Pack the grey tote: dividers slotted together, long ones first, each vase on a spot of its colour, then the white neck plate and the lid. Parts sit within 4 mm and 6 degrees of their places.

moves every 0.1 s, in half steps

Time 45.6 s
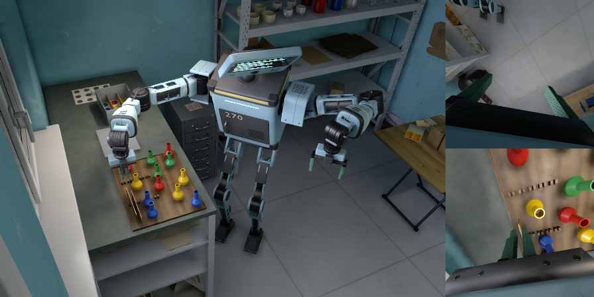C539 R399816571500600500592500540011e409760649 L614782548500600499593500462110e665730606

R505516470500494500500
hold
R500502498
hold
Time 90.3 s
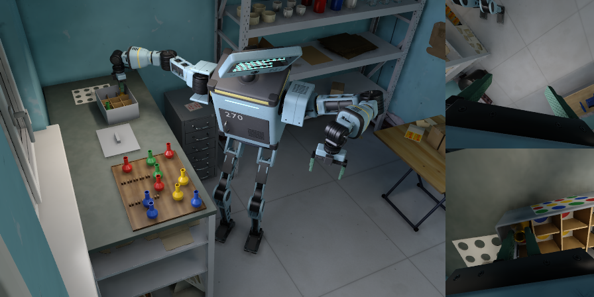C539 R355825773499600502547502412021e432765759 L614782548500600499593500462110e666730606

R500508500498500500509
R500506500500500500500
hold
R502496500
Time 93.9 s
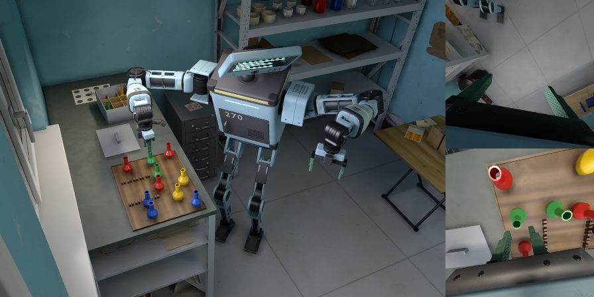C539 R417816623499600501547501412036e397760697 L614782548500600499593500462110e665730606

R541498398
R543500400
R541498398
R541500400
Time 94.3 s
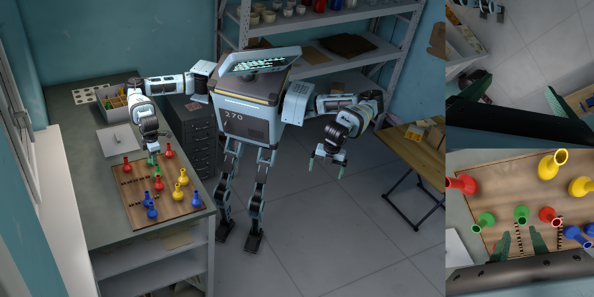C539 R427815598499600500547501412039e399760672 L614782548500600499593500462110e665729606

R540500408e530494405
R534500418e530492420
R525502441
R514504463
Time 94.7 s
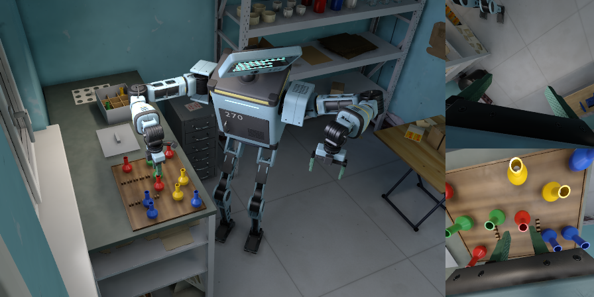C539 R434816582499600500547501412039e406759655 L614782548500600499593500462110e666730606

R505504484
hold
hold
R500508502500500498500
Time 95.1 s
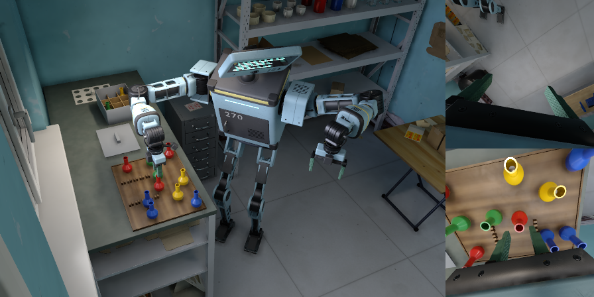C539 R435816581499600500547500412039e407759653 L614782548500600499593500462110e665730606

R500518502
R500530502
R500536502
R500532500
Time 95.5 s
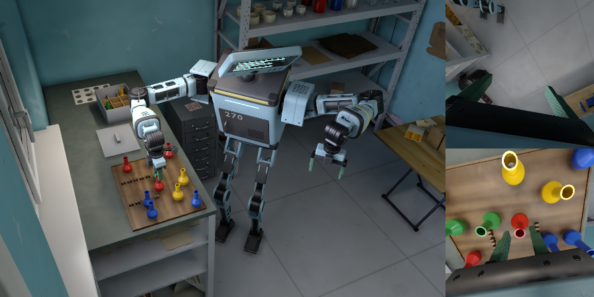C539 R435822581500600500547500412039e407762653 L614782548500600499593500462110e666730606

R500522500
R500512500
R500506500
hold
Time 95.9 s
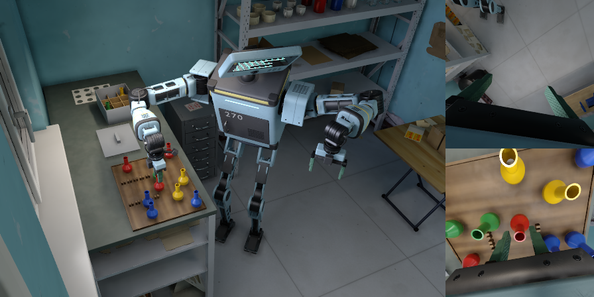C539 R435825581500600500547500412039e407763653 L614782548500600499593500462110e666730606

hold
R500500500500500500461
hold
hold
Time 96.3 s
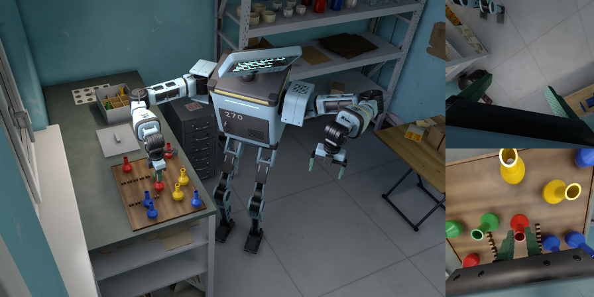C539 R435825581500600500547500412022e407763653 L614782548500600499593500462110e666730606

hold
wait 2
R500488500
R500470502
R498444504
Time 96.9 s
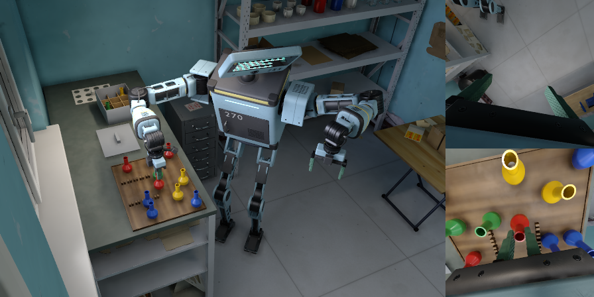C539 R435821582500600500547500412022e407762653 L614782548500600499593500462110e666730606

R494422510e495462512
R483410527e487456529
R472412545
R461432566
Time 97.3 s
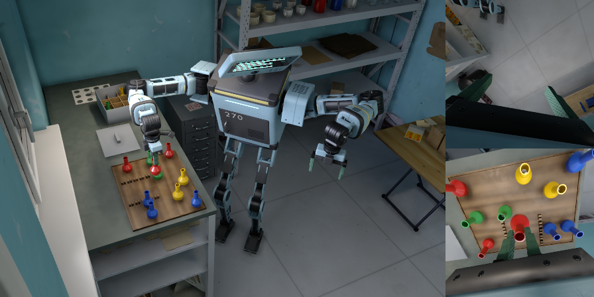C539 R430803589500600500547500412022e404755659 L614782548500600500593500462110e665730606

R452448578
R446472587
R444486591
R442496591
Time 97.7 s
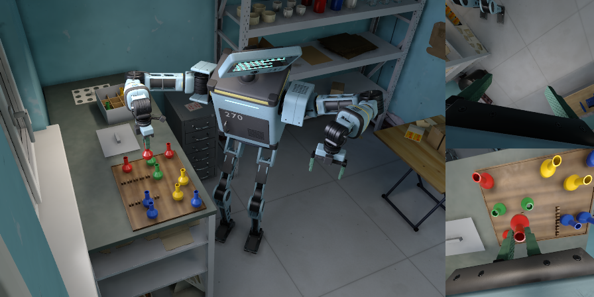C539 R420797605500600500547500411022e399754679 L614782548500600499593500462110e666730606

R442500591
R444502593502500500500
R444500593
R442500591
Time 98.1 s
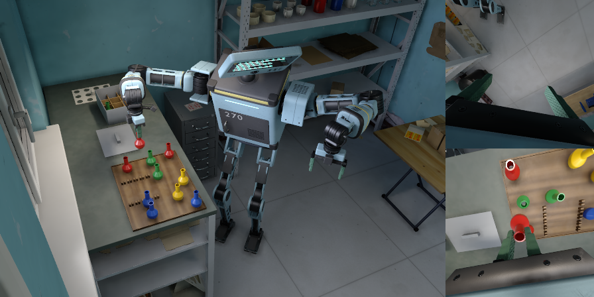C539 R408797625500600500547500412022e398757700 L614782548500600499593500462110e666730606

R442500591
R444500593
R444500593
R442500591
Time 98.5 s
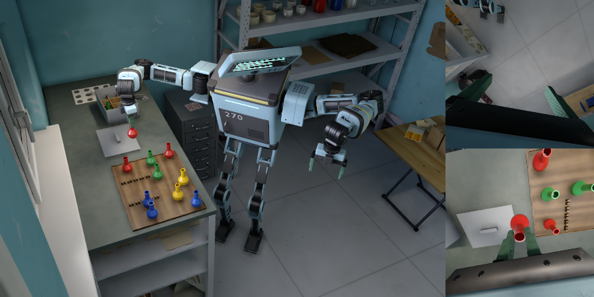C539 R395797645500600500547500412022e402759720 L614782548500600499593500462110e666730606

R442500591e529516571
R444500591e529518563
R444500593e531516555
R442500591
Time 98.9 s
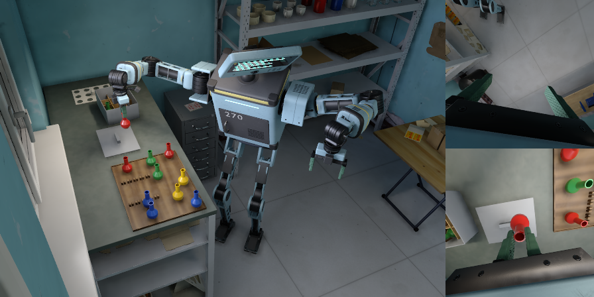C539 R383797665500600500547500412022e409762734 L614782548500600499593500462110e666730606

R442504593e532496549
R444500591e534478548
R444498591e530468539
R442498591e528476533
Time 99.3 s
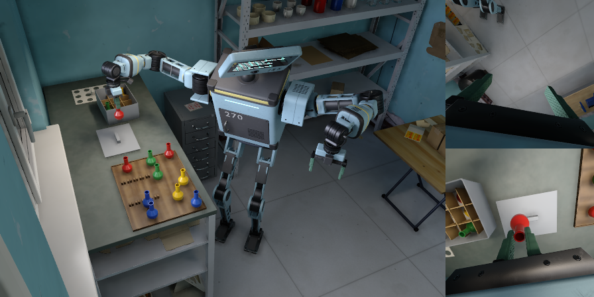C539 R369797688500600501547501412022e416759744 L614782548500600500593500462110e666730606

R442498591e521490523
R442500591e515496517
R444502589e508498510
R448502583e506496506
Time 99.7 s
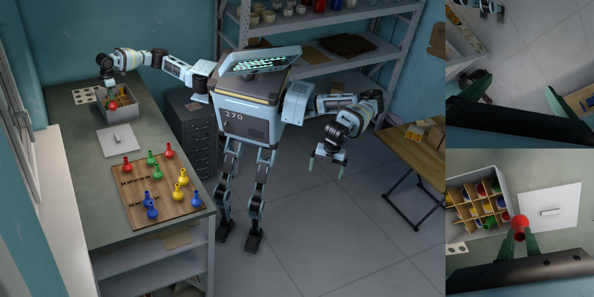C539 R358797705500600501547501411022e420757748 L614782548500600499593500462110e666729606

R455506574
R468504552
R479504531
R491504512
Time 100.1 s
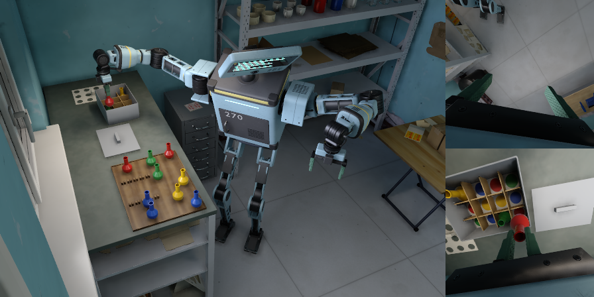C539 R350798718500600502547501411022e420757748 L614782548500600499593500462110e666730606

hold
hold
hold
R500512500
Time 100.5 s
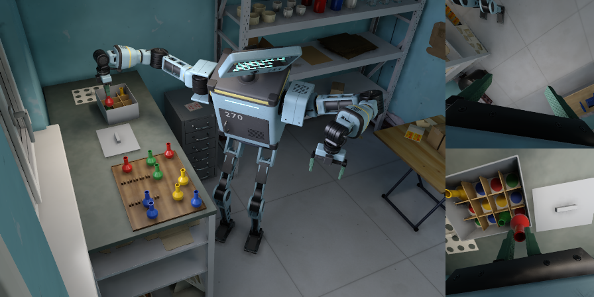C539 R350798718500600502547502412022e420757748 L614782548500600499593500462110e666730606

R498530500
R498554500
R500574498500500502500
R500582498e502518504
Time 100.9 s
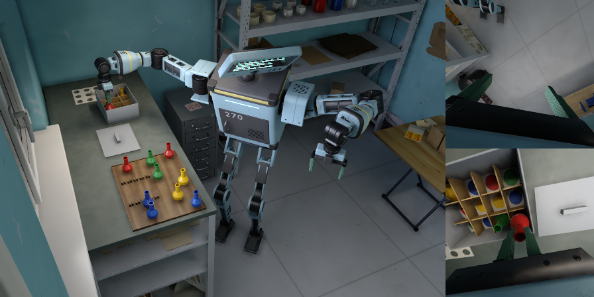C539 R350812718499600502547502412022e420758749 L614782548500600499593500462110e666730606

R500578500e498520500
R500558500
R500538500
R500526500
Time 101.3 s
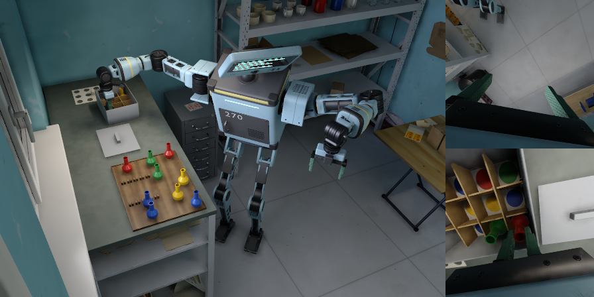C539 R350823718499600502547502412022e420761749 L614782548500600499593500462110e666730606

R500518500
R500510500
hold
hold
R500502500500500500510
